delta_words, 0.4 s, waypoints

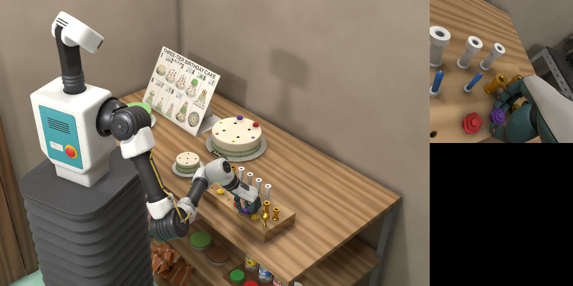R 122 1376 1563, 0 100 0, 100 0 3, 23, tips 15 25 124, 24 62 125, 6 63 125, -10 40 66, -22 39 59. Base. Camera 1443, 0 57 82, 100 0 0

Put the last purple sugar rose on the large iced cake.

R up 32 away 1 close 16t501507498i499498499m500496498r500500495l501500496 B500500500
